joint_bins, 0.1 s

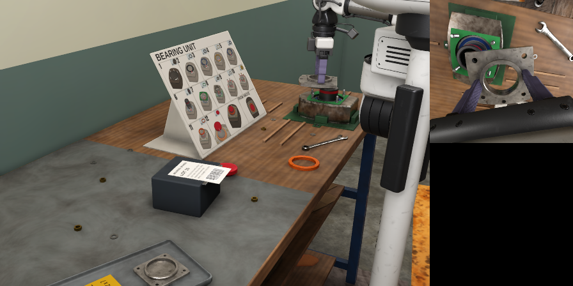R joints 84 109 -83 93 -70 95 145, 667 -297 1002, 0 1 -100, -72 70 1, 75. Torso joints 578. Base. Camera -245 845 1360, 72 -58 -38, -63 -78 0

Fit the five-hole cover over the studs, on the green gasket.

126 127 124 117 127 128 131 152 128 128 128 128
